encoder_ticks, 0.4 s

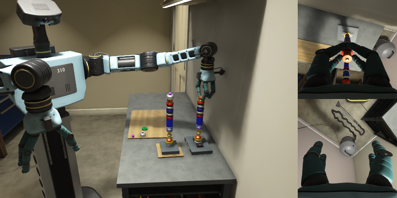R joints 108 36 -96 82 -76 97 136, 530 -172 312, 0 0 -100, 0 100 0, 112, tips 19 -66 131, 19 66 131, -19 66 131, -19 -66 131. L joints 89 54 -62 40 -112 106 -46, 528 558 285, 0 0 -100, 88 -48 0, 2, tips 19 10 129, 19 -8 128, -19 -20 132, -19 19 131. Torso joints 693. Base. Camera 1081 -300 658, -70 62 -36, 67 74 -2
3274,2452,961,2979,1178,3149,3600,112,19,-66,131,19,66,131,-19,66,131,-19,-66,131,3062,2660,1341,2498,773,3257,1522,2,19,10,129,19,-8,128,-19,-20,132,-19,19,131,693,0,0,2048

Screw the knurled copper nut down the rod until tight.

3273,2452,961,2978,1178,3149,3599,112,19,-66,131,19,66,131,-19,66,131,-19,-66,131,3062,2660,1341,2498,773,3257,1522,34,19,25,131,19,-24,131,-19,-26,130,-19,27,130,693,0,0,2048
